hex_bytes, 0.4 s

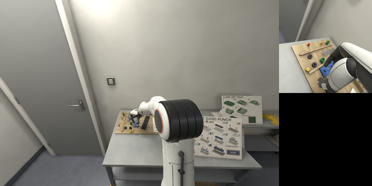R -40 657 639, 1 100 1, -50 -1 87, 27, tips 21 33 177, 22 100 178, 9 61 105, -14 57 94, -30 55 85. Base. Camera 756, 0 46 89, 100 0 0

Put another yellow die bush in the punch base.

A3282D9A5817802724CDC800800800800800800800800800800800800800800800800800800
